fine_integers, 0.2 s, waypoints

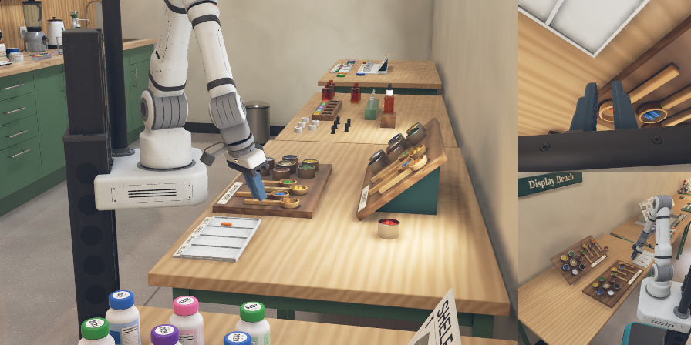R 273 -343 69, 33 16 -93, -42 91 0, 14. Base. Camera 58 -1883 541, 13 96 -26, 99 -14 -1
27324,-34331,6883,-5976,27072,1175,1419,0,0,0

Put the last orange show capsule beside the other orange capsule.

25217,-35512,6811,-2983,28681,426,1419,-3,-1,0
